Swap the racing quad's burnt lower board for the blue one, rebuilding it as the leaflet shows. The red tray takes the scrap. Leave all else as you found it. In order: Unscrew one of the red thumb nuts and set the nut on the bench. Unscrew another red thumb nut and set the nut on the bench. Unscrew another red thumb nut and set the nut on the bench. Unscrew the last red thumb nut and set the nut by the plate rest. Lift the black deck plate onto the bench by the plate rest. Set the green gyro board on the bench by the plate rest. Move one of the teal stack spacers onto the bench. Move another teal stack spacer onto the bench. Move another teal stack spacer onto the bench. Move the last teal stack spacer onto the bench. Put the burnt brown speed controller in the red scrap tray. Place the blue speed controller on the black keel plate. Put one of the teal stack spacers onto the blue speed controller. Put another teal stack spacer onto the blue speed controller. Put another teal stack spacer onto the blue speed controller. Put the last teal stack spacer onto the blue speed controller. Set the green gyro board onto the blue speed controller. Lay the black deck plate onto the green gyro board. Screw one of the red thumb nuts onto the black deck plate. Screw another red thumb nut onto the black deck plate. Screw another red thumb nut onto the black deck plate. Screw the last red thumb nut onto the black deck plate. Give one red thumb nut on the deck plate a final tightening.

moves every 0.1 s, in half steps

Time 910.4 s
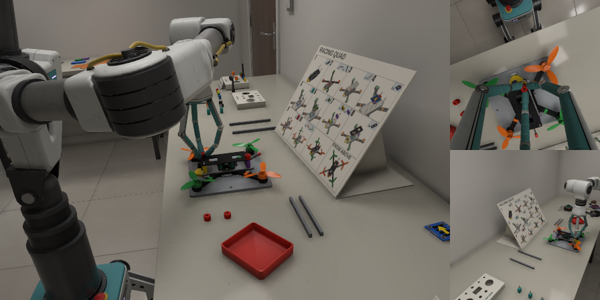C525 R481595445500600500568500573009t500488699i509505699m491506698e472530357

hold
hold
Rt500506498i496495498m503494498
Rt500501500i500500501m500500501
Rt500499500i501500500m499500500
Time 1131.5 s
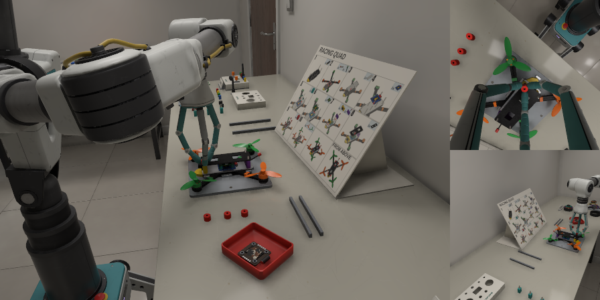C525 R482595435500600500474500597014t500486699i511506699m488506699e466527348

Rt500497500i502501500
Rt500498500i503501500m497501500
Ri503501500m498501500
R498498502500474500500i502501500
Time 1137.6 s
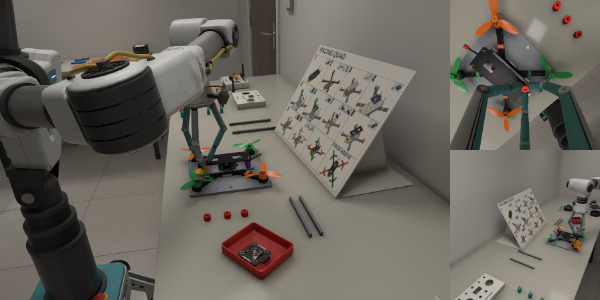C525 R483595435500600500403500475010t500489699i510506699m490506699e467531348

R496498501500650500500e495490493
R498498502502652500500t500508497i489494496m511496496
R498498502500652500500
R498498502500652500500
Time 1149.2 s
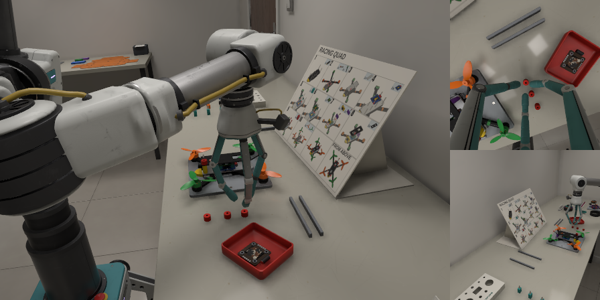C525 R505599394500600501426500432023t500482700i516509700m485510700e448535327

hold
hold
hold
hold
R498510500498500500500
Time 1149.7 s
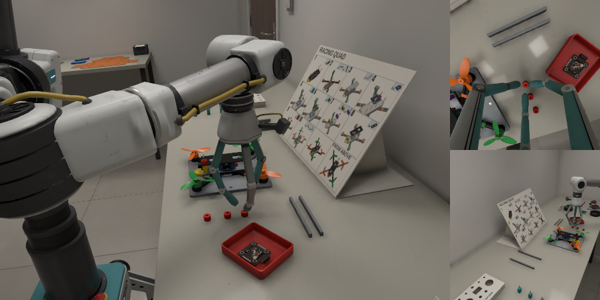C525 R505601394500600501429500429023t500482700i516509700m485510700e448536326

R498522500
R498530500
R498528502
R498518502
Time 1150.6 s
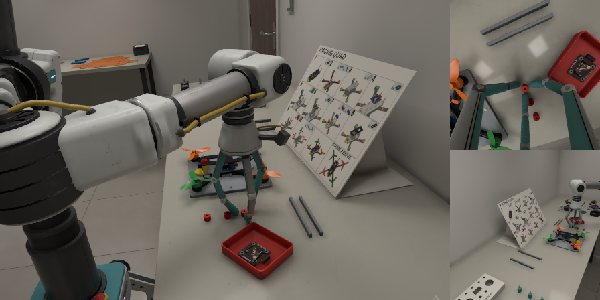C525 R505607394500600500429500429023t500482700i516509700m485509700e448538326

hold
Rt500506500i496498500m505497500
Rt500506500i496497500m505497500
Rt500506500i496497500m505497500
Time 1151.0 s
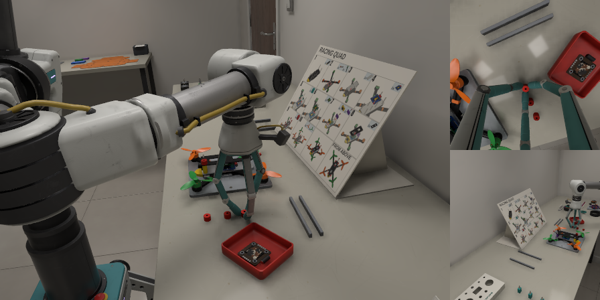C525 R505607394500600500429500429012t500489700i512507700m490506700e448538326

Rt500503498i496498498m504497498
Rt500506497i491495496m509494496
Rt500508496i488493494m511493494
Ri489494495m511494495
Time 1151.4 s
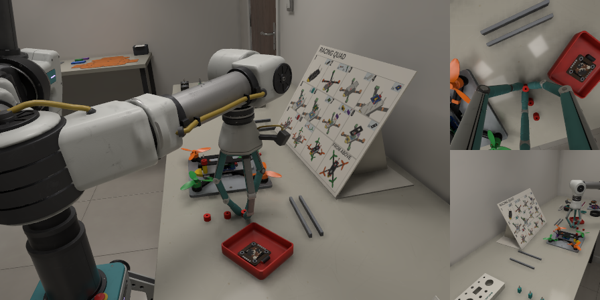C525 R505607394500600500429500429009t500490699i511507699m491505699e448538326

Ri490494496
Rm510495496
hold
hold
R498476502500496500500
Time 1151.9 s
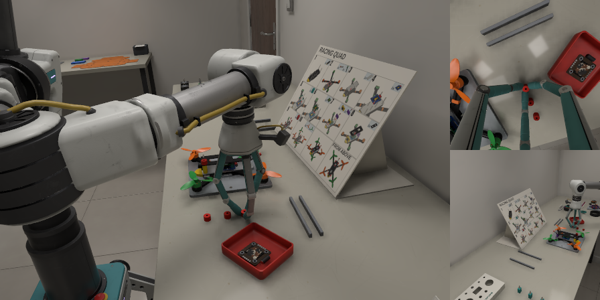C525 R505607394500600500429500429009t500490699i511507699m491505699e448538326

R499452504500486500500
R499428512500448500500t500507498m511496496
R500422527498408500500
R501434551498378500500e532476530
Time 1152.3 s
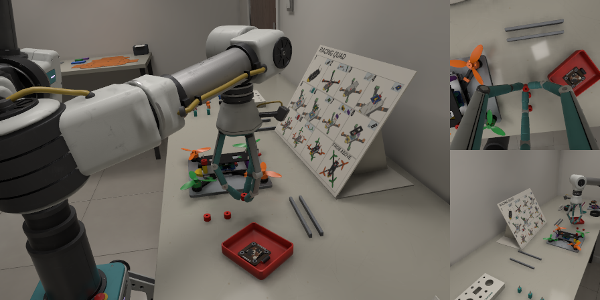C525 R505596396500600500457500410010t500490699i511506699m491506699e449535327

R503452572498366500500
R503470589500364502500
R504480593500364502500
R503486597500364500500
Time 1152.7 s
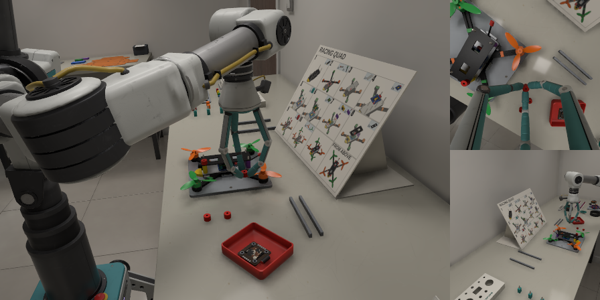C525 R506591410500600500535500406010t500490699i511506699m491506699e458532336

R503488597500364500500e550494562
R503490597500362500500e548492564
R503488597500362500500
R504490595500364500500
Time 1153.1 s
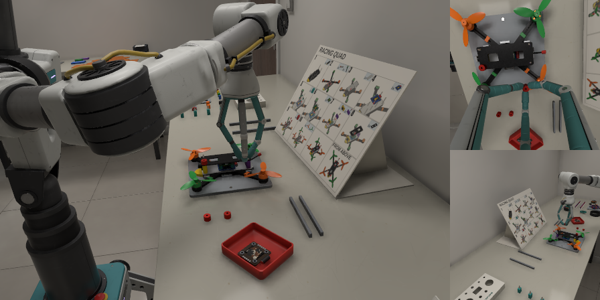C525 R507589427500600500592500461010t500490699i511506699m491506699e467531348

R504490595500364500500
R504492595500364500500
R502496593500368500500
R502512576500394500500
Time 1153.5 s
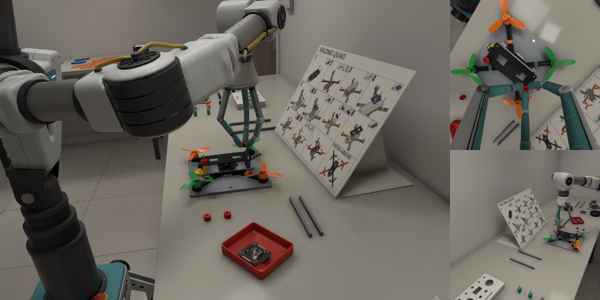C525 R508588443500600500593500537010t500490699i511506699m491506699e474531361

R501524553500424498500
R500522529500458498500
R499512512
hold
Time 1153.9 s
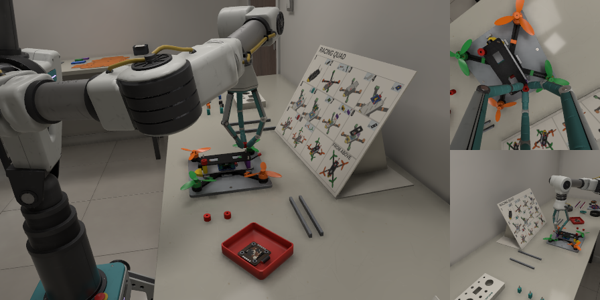C525 R509592448500600500580500560010t500490699i511506699m491506699e477533366

hold
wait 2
R498498502500498500500
R498500500500492502500
R497504497
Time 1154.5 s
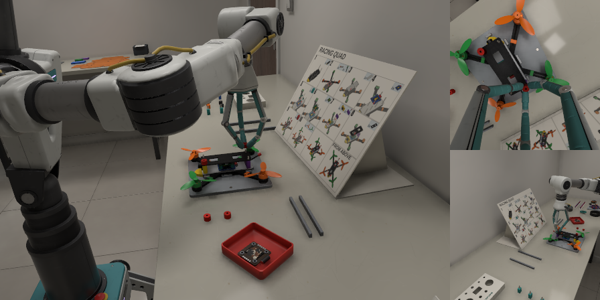C525 R509592448500600500579500561010t500490699i511506699m491506699e477533366

R498506498500494500500
R498508500
R498508502500498500500
R498508502e498500498
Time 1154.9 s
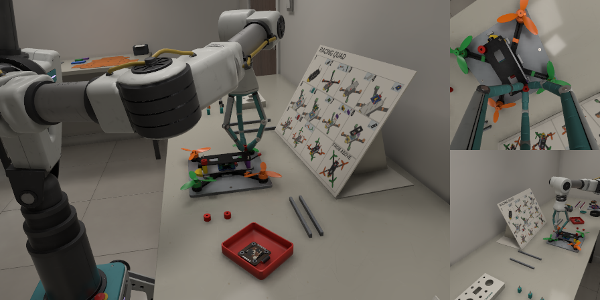C525 R509594447500600500578500563010t500490699i511506699m491506699e476534366

R498508502
R498506502
hold
hold
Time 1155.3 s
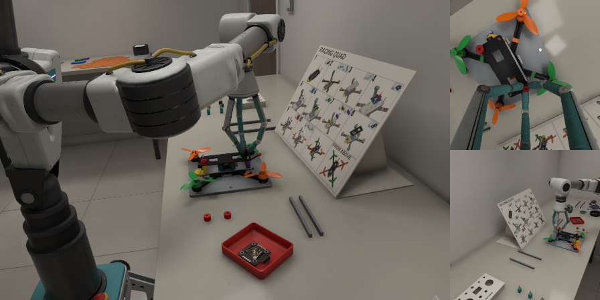C525 R509595447500600500577500563009t500490699i511507699m492506699e476534365

R498498502t500506498i488494496
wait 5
R498498502500550500500
R496498501500600500500
R495498503500636500500
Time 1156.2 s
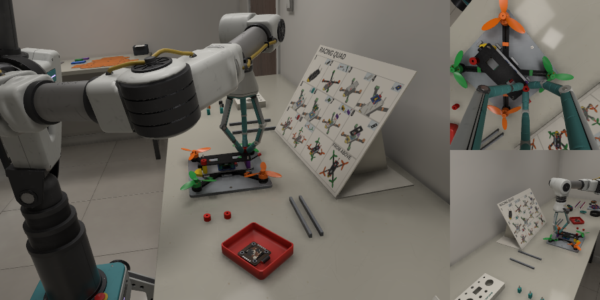C525 R508595447499600500594500534010t500490699i512507699m492507699e476534365

R495498503500648500500i487494495
R497498503500650500500
R497498503500652500500e500494500
R497498503500652500500
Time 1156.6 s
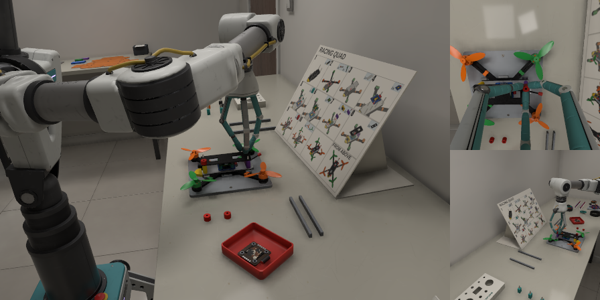C525 R508595448499600500586501449010t500490699i511506699m492506699e476534366

R497498503498652500500
R497498503500650500500
R499498504500650500500
R500498502500650500500
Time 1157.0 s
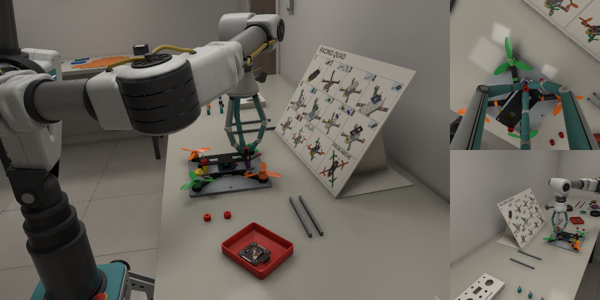C525 R508595448499600500515500401010t500490699i511506699m492506699e476533366

R500498502500652500500e500492502
R500498502498652500500t501507498i486495495m510494496
R500498502498652500500
R500498500500652500500
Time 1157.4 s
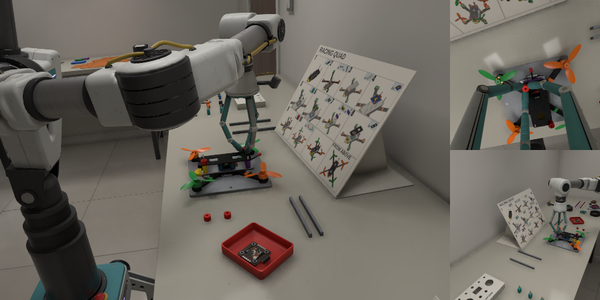C525 R509595448499600500432499426009t500490699i511506699m491505699e476531366

R500498500500652498500
R500498500500652498500
R500498500498650500500
R498498500500650500500e498494498
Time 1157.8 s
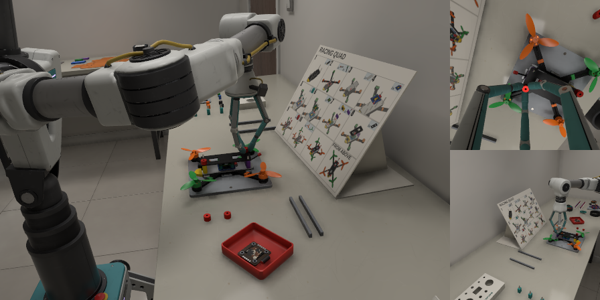C525 R509595448500600500400500506009t500490699i510507699m491505699e476531366

R498498500500650500500
R498498500500652500500t501507498i488493496m512496496
R498498500500652500500
R498498500500652500500
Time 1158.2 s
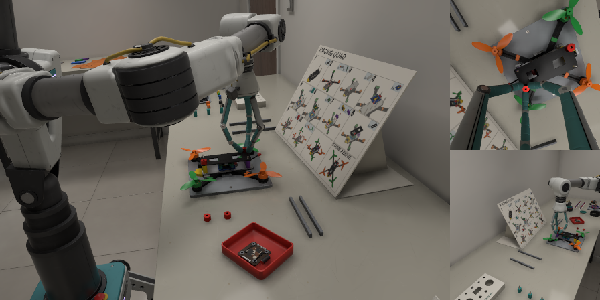C525 R509595448500600500442500582010t500490699i511507699m491506699e476530366

R496498499500644500500e497492495
R496498499500602500500
R496498499500554500500
hold
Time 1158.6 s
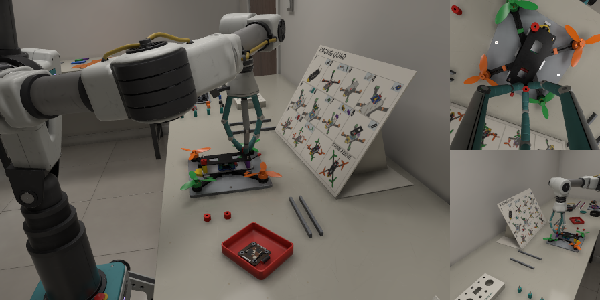C525 R509595447500600500494500600010t500490699i511507699m491507699e476528365

hold
R498498502
hold
Rt500503499i494497498m506497498
Rt500501500i499500500m500500501
Rt500499500i501500500m499501500
Rt500498500i501501500m499501500
Rt500498500i502501500m498501499
Rt500497500i502501500
Rt500496500i503502500m497502500
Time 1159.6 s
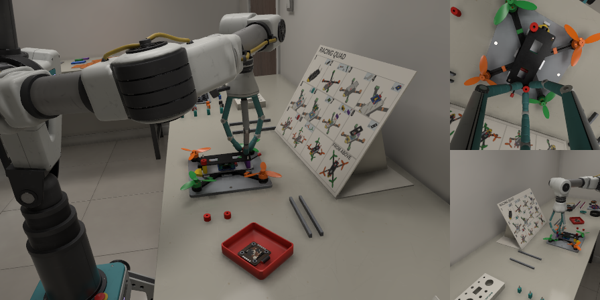C525 R509595447500600500494500600017t500487699i514509700m488508699e476528365

Rt500496500i501500500m497501500
hold
R498498502
R498498502500474500500t500499500
R497498503500426500500
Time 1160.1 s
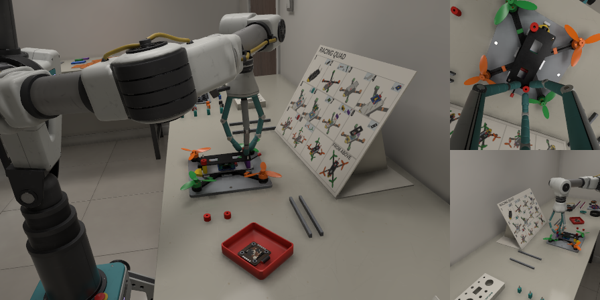C525 R509595447500600500491500600021t500483699i515509700m485509699e476528365

R497498503500384500500m500499500
R497498503500360500500
R497498503500352500500
R497496503500348500500
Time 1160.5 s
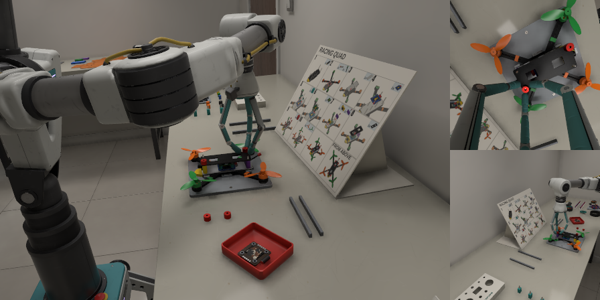C525 R509595448499600500427500568021t500483700i515509700m485508699e476530365

R497496503500348500500e502504502
R496498501500348500500
R496498501500350500500
R496498501500350500500
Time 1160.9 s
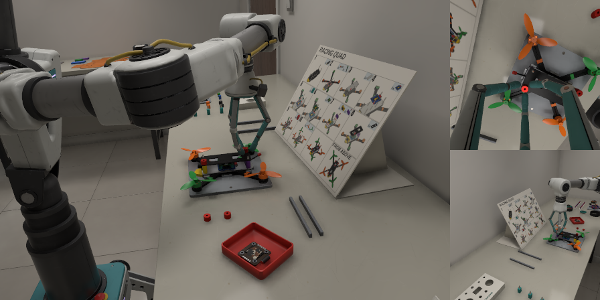C525 R509595448499600500401499486021t500483700i515509700m485508699e476531366

R498498502500348498500
R500498502500348498500
R498496502500348498500
R498496502500350500500e500502500
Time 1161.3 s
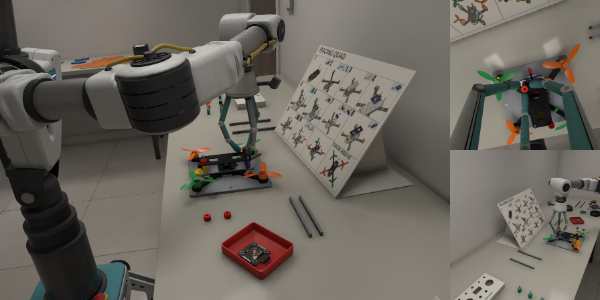C525 R509595448500600500449500414021t500483700i515509700m485508699e476532366

R498496502500350500500
R498498502500348500500
R498498502500348500500
R498498502500348500500
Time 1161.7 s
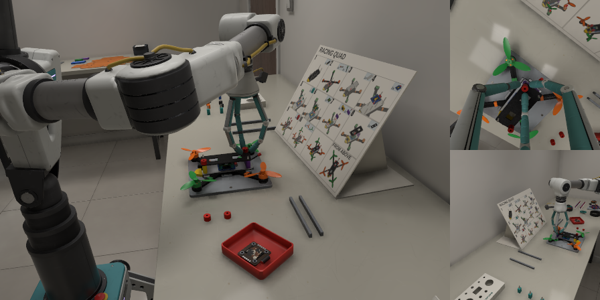C525 R509595448500600500535500406021t500483700i515509700m485508699e476533366

R498498502500350500500
R498498502500350500500
R498498502500348500500e500502500
R498496502500348500500
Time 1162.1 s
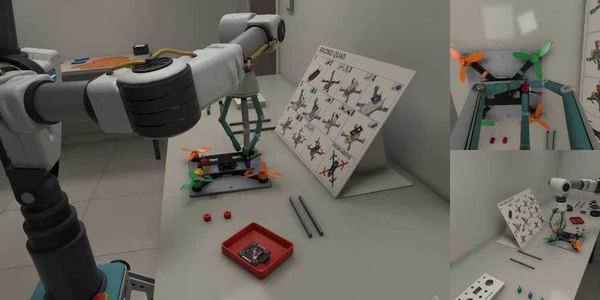C525 R509595448499600500595501468021t500483700i515509700m485508699e476534366

R498496502500348500500
R498498502500350500500
R500498502500376500500
R500498502500422498500
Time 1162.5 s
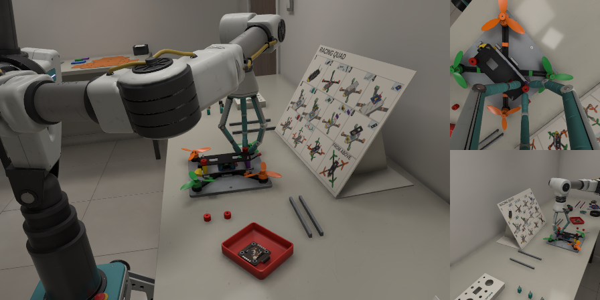C525 R509595448499600500586501551021t500483700i515509700m485508699e476534366

hold
hold
hold
hold
Rt500503500i497498500m502499500
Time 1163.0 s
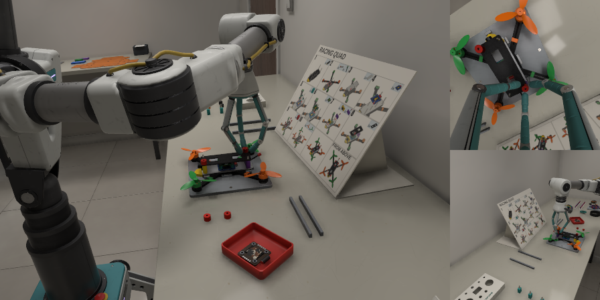C525 R509595448500600500577500563021t500483700i515509700m485508699e476534366

Rt500505500i495497500m504498500
Rt500505500m504498500
Rt500505500i495497500m504498500
Rt500505500i500500499m504497500
Rt500500499m501500500
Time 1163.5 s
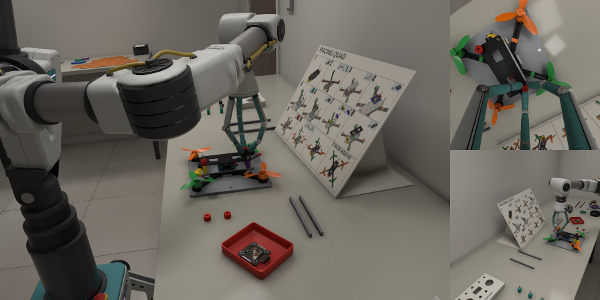C525 R509595448500600500578500563012t500488700i512507700m490506700e476534366

Rt500504498i492495497m505497498
Rt500507497i488493496m508495496
R498498502498508500500t500506498i491495497m506496497
R498496502500550500500t500507498i491495497m507496497
R498496502500596500500m508496497
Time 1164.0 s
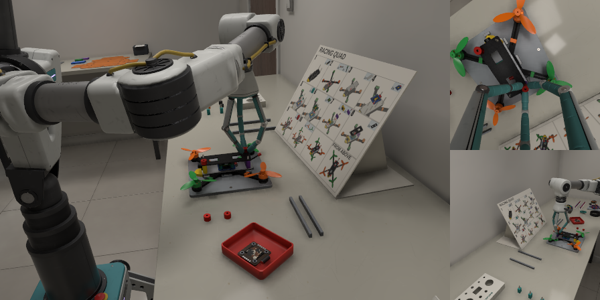C525 R509595448500600500582500557010t500489699i511506699m490506699e476534366

R498496502500632500500i490496497e500494500
R498498502500646500500t500506498m507494497
R498498502500650500500t500507498i488496496m508493496
R498498502500652500500i487495496m509493496
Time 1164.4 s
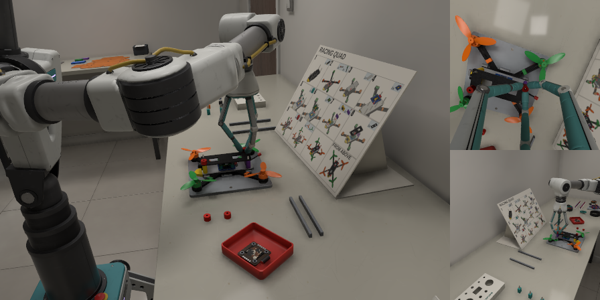C525 R509595448500600500598500480010t500489699i511505700m490506699e476533366

R498498502500652500500t500509497i486495495m511493495
R498498502500652500500e498494498
R498498500500652500500
R498496500500652500500
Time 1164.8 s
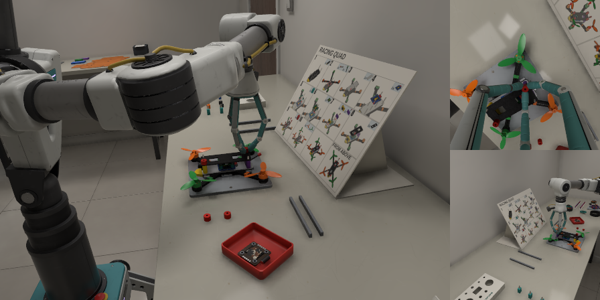C525 R509595448500600500546500411010t500489699i510505700m491506699e476532366

R498498500500650500500
R498498502500650500500
R496498501498650500500
R496498501498652500500
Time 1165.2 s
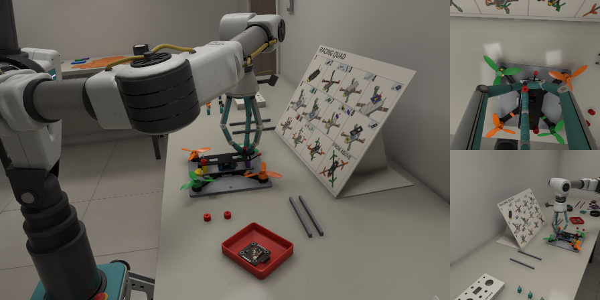C525 R509595448500600500460500408010t500489699i510505699m490506699e476532366

R496496501500652500500e498492498
R498496500500652500500
R498496500500652500500
R498498502500652500500
